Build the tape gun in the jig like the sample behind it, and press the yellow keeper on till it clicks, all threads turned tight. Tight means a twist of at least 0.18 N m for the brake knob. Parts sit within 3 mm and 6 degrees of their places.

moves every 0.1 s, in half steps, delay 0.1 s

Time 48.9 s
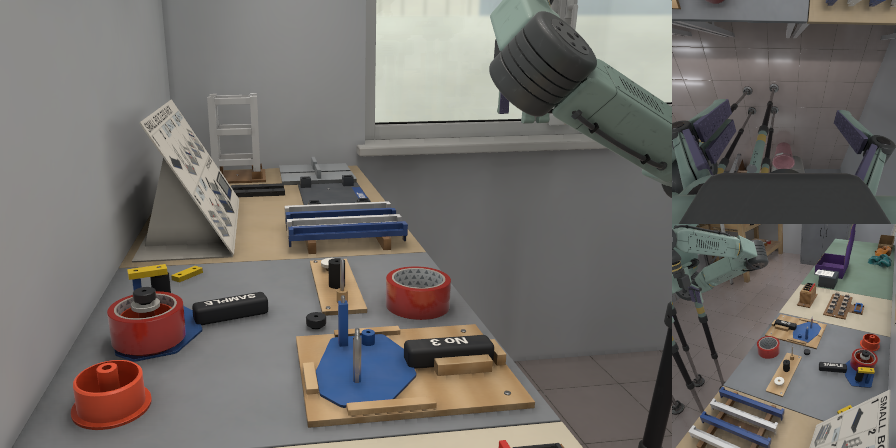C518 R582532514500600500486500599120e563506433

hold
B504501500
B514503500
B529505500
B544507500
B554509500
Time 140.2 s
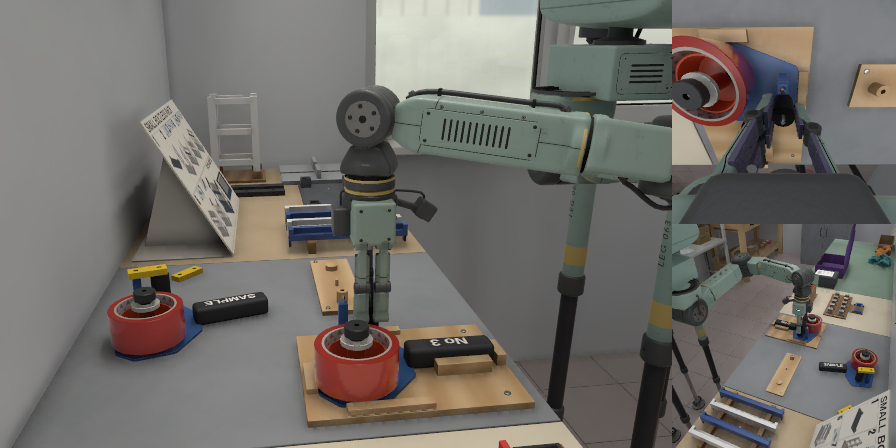C518 R511582428500600500488500599025e599531410

hold
R500500500500500500513
hold
hold
hold
hold
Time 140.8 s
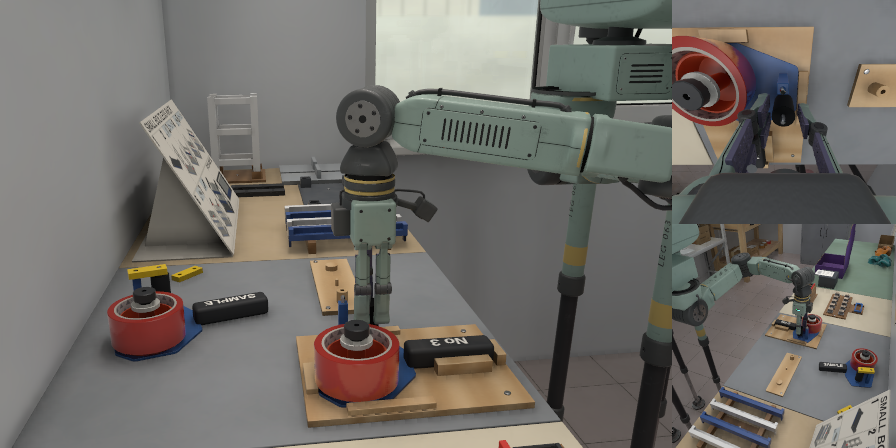C518 R511582428500600500488500599038e599531410

hold
R500478500
R499456502500504500500
R489438512500520500497e483468506
R472440526500538500500e464470507
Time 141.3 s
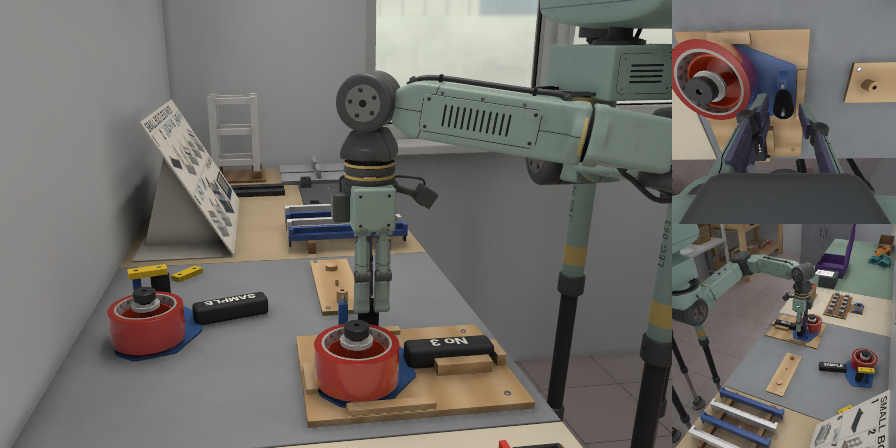C518 R509572429500600500498500600035e597528410

R447458546500552500500e433482509
R425486564500558500500e412496510
R415508574500562500500e400506515
R413516577500566500500e397510520
R414518576500568500500e399514526
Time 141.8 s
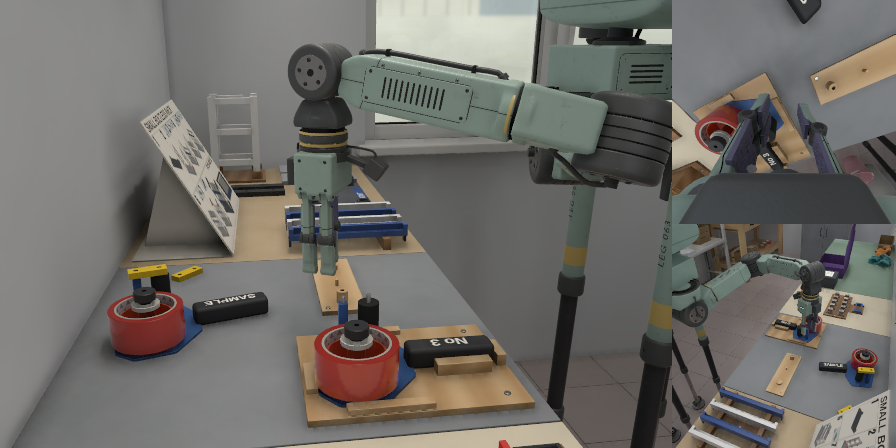C518 R490570446500600500549500587035e576526414

R411518576502570501500e399514533
R413520577502572501500
R414520576499572502500
R413520577499574502500
R413520573501574503500e410512558
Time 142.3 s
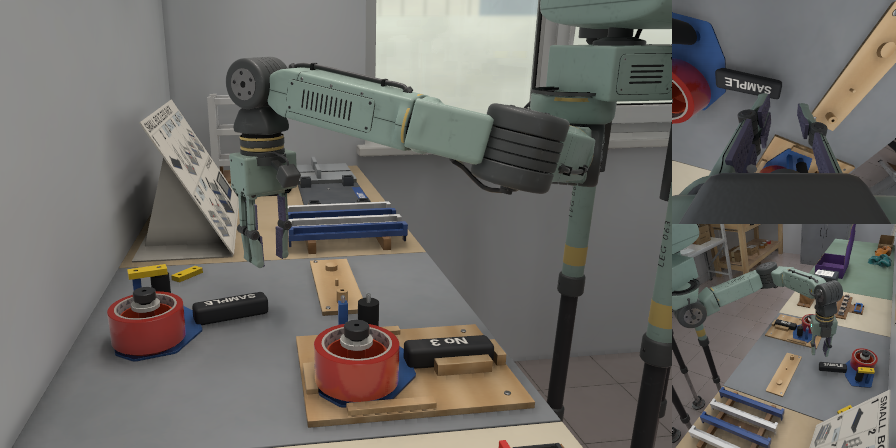C518 R468575466501600500592499539035e549530425

R416520572501572503500e416506563
R415520574501570503500
R414520576499568502500
R413520573499566502500
R413518573501564503500
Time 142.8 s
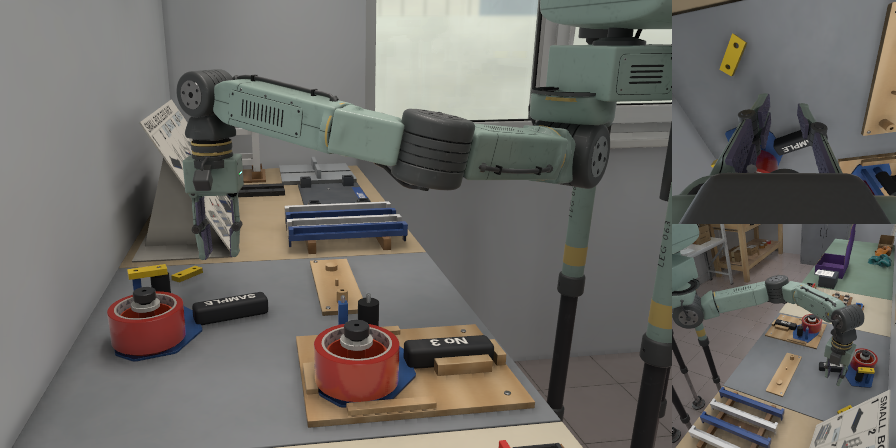C518 R448580483501600500599499485035e528533445

R417520570501560503500e437508596
R435524555501556503500e453504579
R458528534499548502500
R478524515499530502500
R491518504
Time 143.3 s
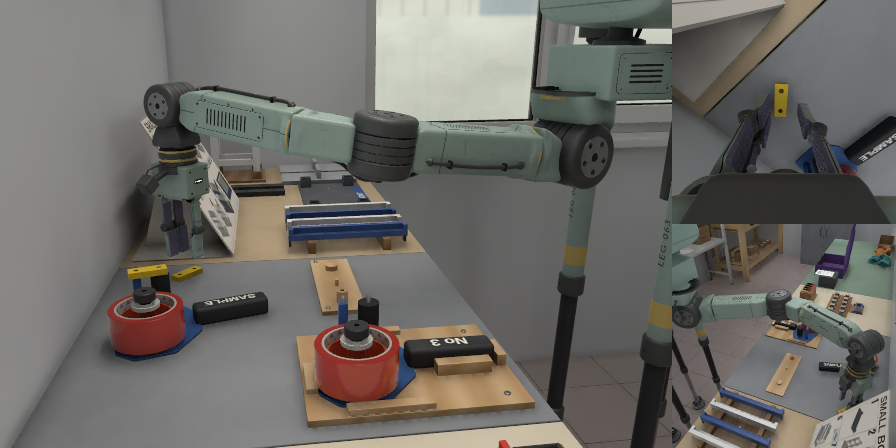C518 R434586496501600500582499443035e517536463

R498510499501502503500
hold
hold
hold
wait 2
R501520498
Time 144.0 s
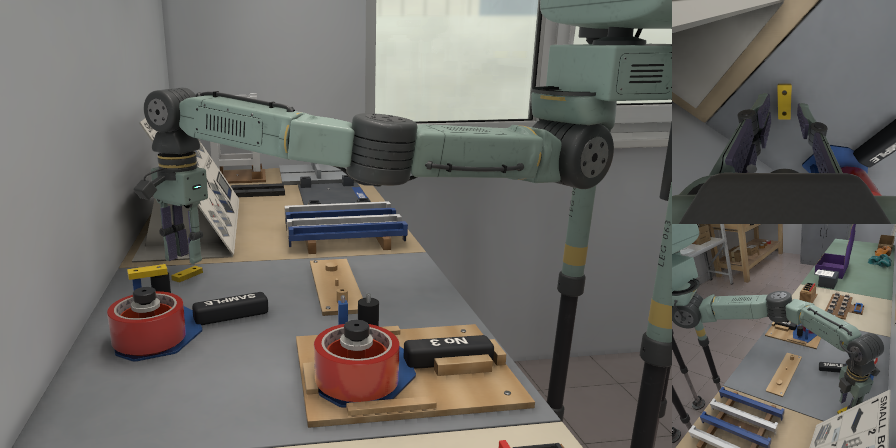C518 R434587496500600500582500443035e517536462

R499538497
R499544497
R500532500
R502518501
hold
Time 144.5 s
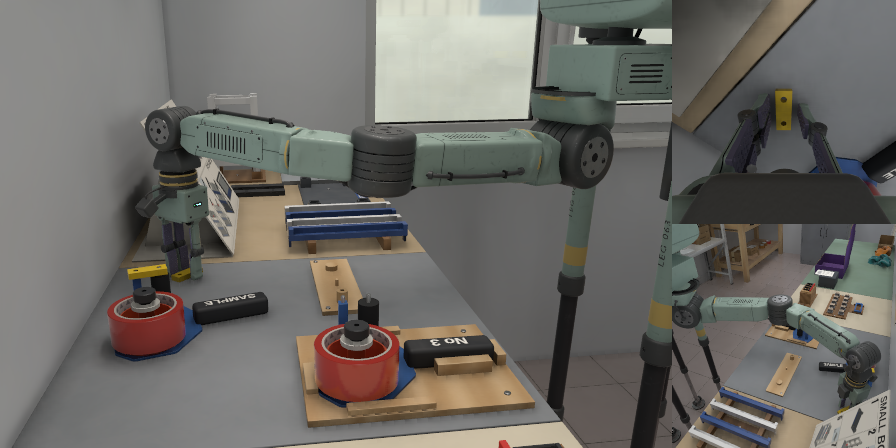C518 R434595495500600500582500443035e517541461

hold
R500504500500500500490
R500504500500500500490
R500504500500500500490
R497504501500500500490
R499502502500500500483
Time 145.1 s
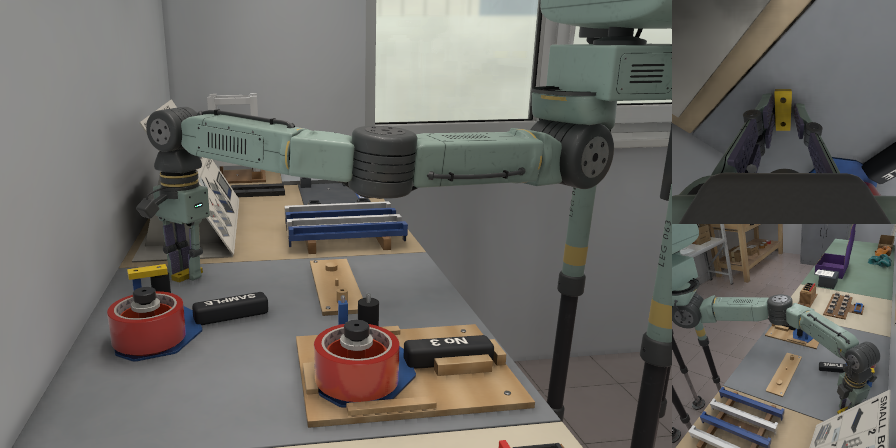C518 R434595495500600500582500443024e517541461

R500502500
hold
hold
R500502500
hold
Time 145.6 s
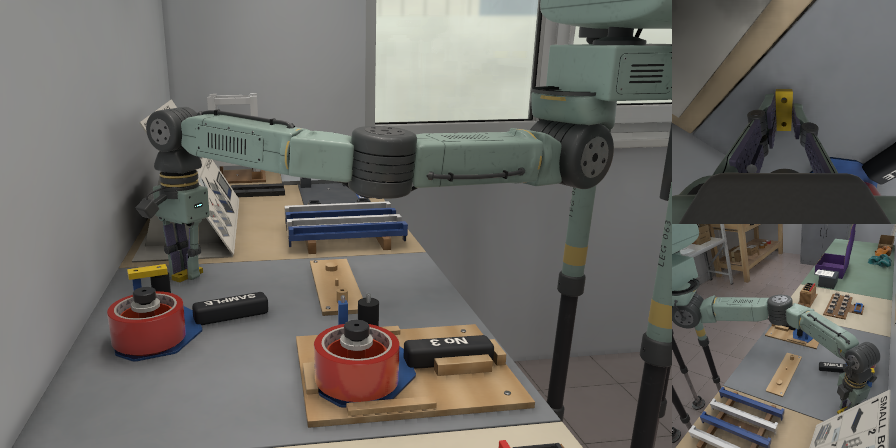C518 R434595495500600500582500443019e517541461

hold
hold
R502482497
R509462491500496500500e506476490
R529450473500480500500e522472462
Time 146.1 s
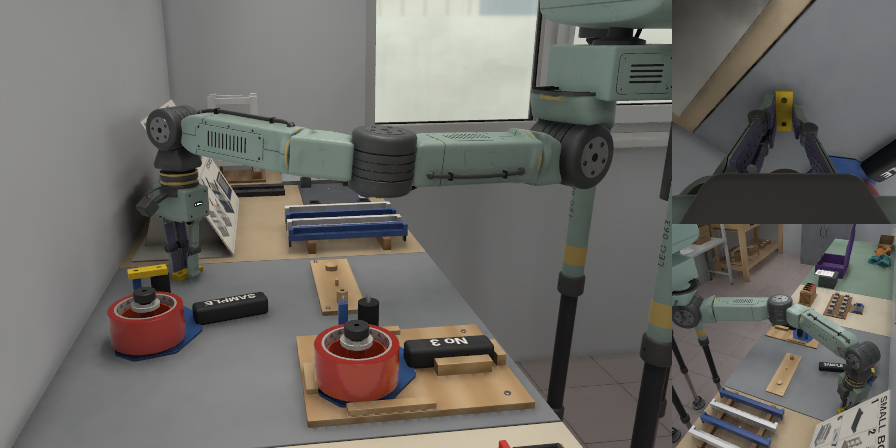C518 R434592495500600500583500444019e518539460

R551454450500462500500e540472433
R566464436501448498500
R577472428501440498500
R580476426501436498500
R579476425501434498500e572488421
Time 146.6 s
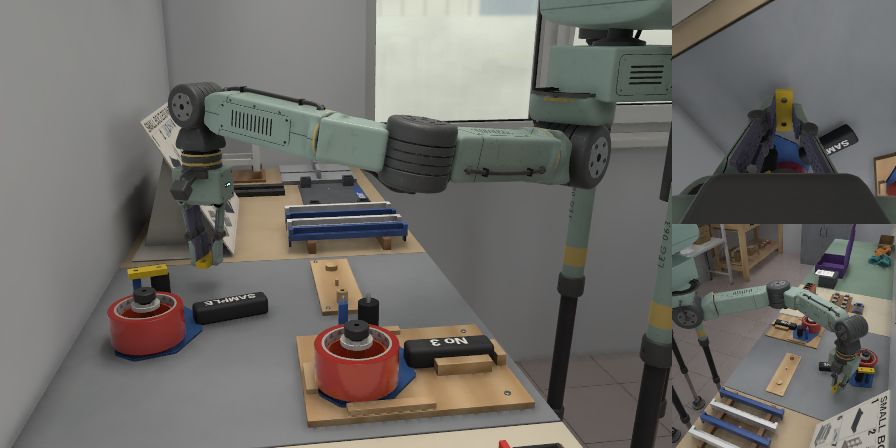C518 R451583479499600500599501484019e532535440

R578476427501430498500e574484429
R580476426501428498500e578484434
R580478428501428498500e579488441
R579478425501424498500e583486446
R577476428501426498500e581484454
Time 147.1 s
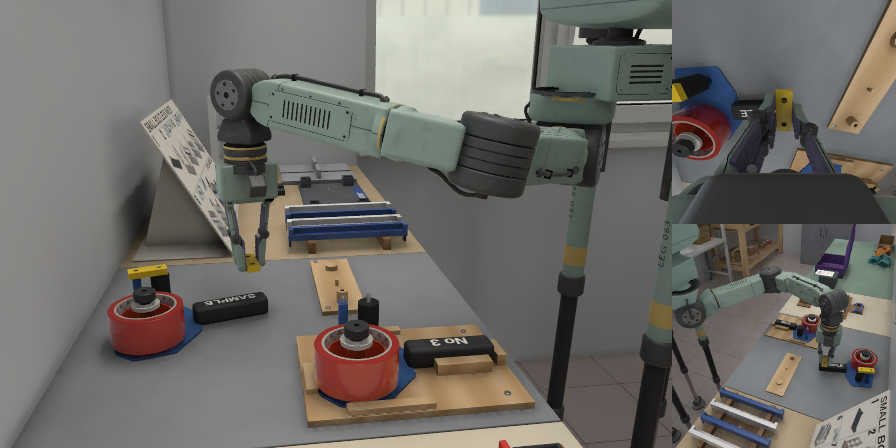C518 R471577461499600500589501545019e552531423

R578476427501426498500e585482458
R579476425501426498500e587480464
R579476425501426498500
R578476427501430498500
R578480427501432498500
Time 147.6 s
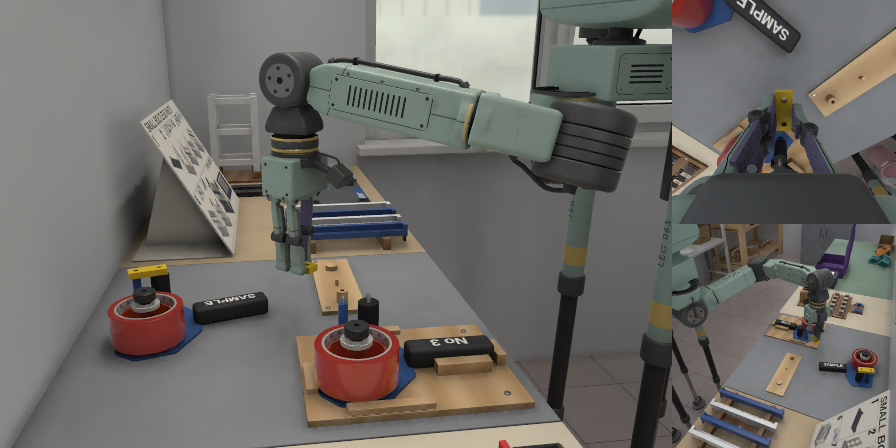C518 R492570440499600500539500592019e575527414

R577486428499436497500e589488484
R572492433499438497500e584486490
R553504450501444498500e563492494
R534516468500452500500e539502496
R515520485498472499500e517504498
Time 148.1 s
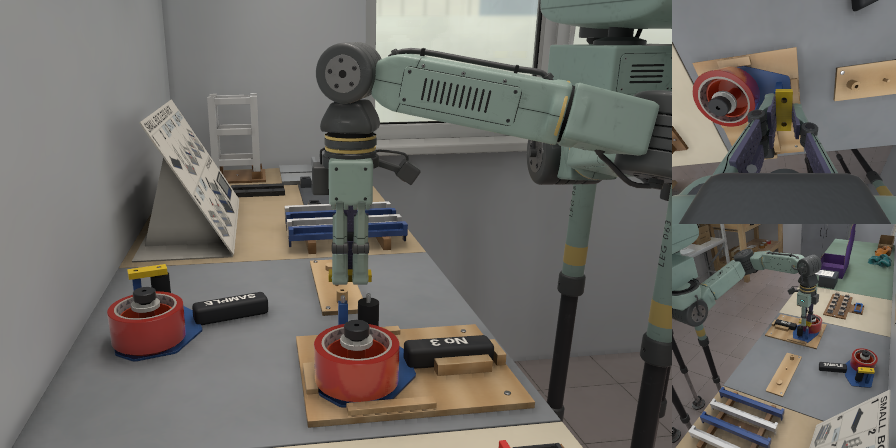C518 R506570427500600501493499600019e594526411

R505516496498488499500e507502499
hold
hold
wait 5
R500502500
R500504500
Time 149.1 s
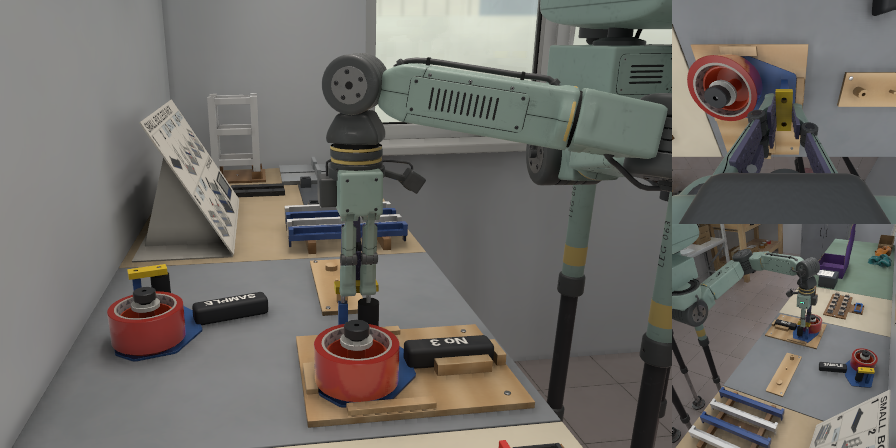C518 R507572427500600500488500599019e594526411

R500506500
R500508500
R500510500
R500510500
R500510500
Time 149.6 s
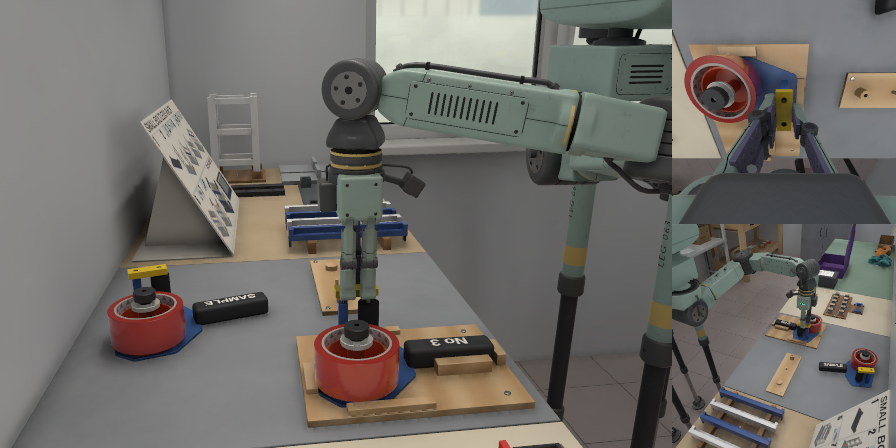C518 R507574427500600500488500599019e594527411

R500510500
R500508500
hold
hold
hold
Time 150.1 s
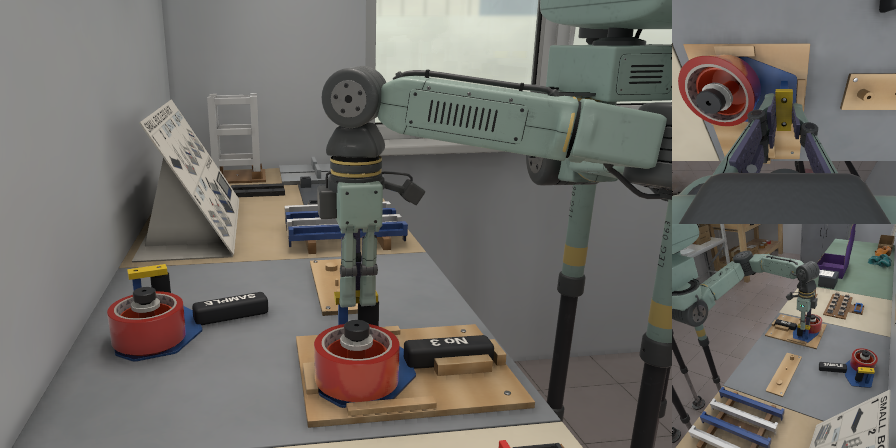C518 R507576427500600500488500599019e594528411

R500502500
R500504500
R500506500
R500510500
R500514500
R500518500
R500520500
R500522500
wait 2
R500514500
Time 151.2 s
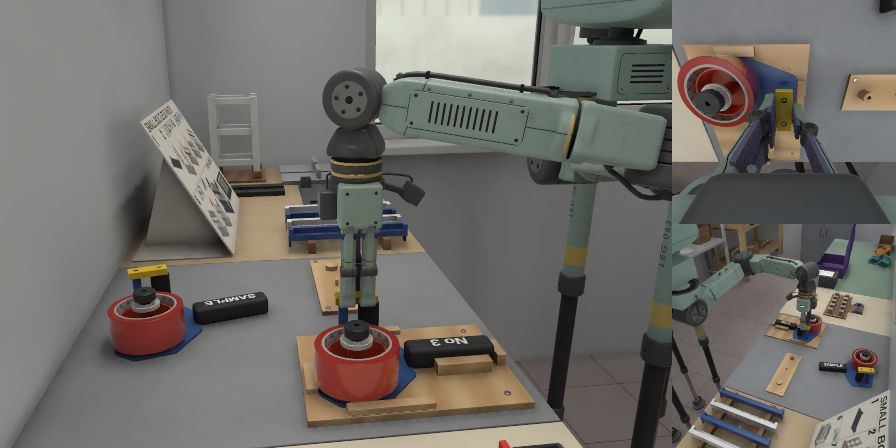C518 R507576427500600500488500599019e594529410

R500504500
R500500500
R500498500
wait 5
R500500500500500500521
hold
